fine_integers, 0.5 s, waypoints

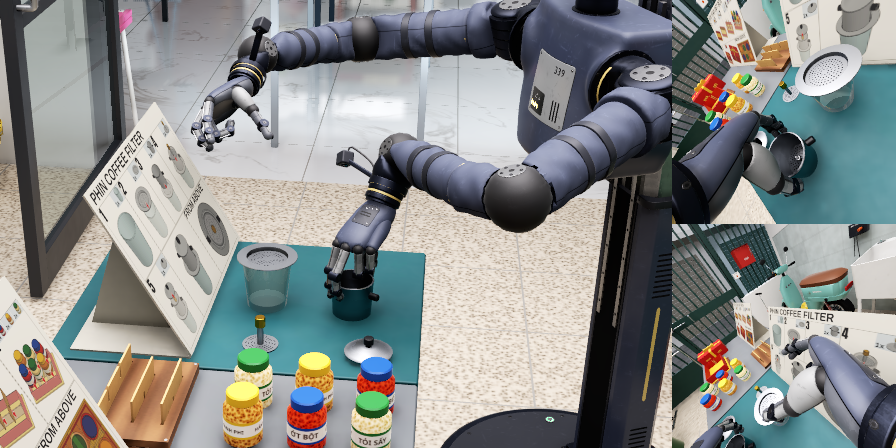R 655 -87 254, -10 87 -48, 99 11 0, 88, tips 15 -5 125, 23 98 126, 7 98 125, -10 40 66, -21 39 60. L 512 106 58, -1 0 -100, -83 -56 0, 76, tips 15 -1 124, 23 -92 126, 6 -92 126, -10 -40 66, -22 -39 59. Base. Camera 1066 1636 929, -29 -86 -43, -95 31 2
65468,-8703,25450,-14670,-16330,-8667,8832,1470,-500,12452,2342,9822,12574,664,9842,12542,-1004,4003,6593,-2130,3907,5965,51206,10648,5840,27712,-14771,-110,7593,1512,-146,12450,2329,-9241,12580,645,-9235,12563,-1005,-4037,6588,-2154,-3917,5930,0,0,0

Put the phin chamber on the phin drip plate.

65464,-8704,25458,-14670,-16329,-8669,8822,1476,-490,12455,2338,9818,12576,660,9859,12542,-1009,4008,6566,-2101,3907,5976,51204,10741,5024,27720,-14754,-94,4841,1592,-1991,12438,2348,-8367,12579,643,-8196,12491,-1005,-4037,6388,-2054,-3917,5730,-6,0,-3
